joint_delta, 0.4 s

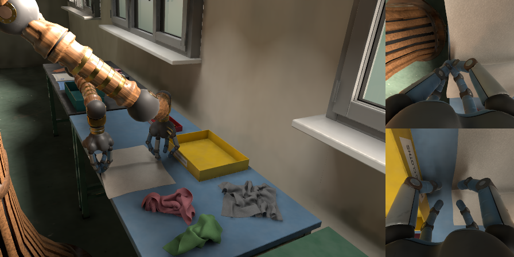R joints 19 51 -93 75 52 -78 -74, 651 16 48, 1 0 -100, -70 71 -1, 60, tips 0 -40 179, 40 0 179, 0 40 179, -39 0 179. L joints 41 48 -128 115 36 -82 -42, 344 17 35, 0 0 -100, 71 70 0, 5, tips 0 13 180, 6 1 182, -2 -11 181, -14 0 180. Torso joints 546. Base. Camera 63 -1271 808, 46 79 -40, 87 -48 6

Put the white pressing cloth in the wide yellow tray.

R487487498465484527492500t500500500i500500500m500500501r500500500 L500500500500500500500495t500490495i484499491m503517490r514500492 B500500500
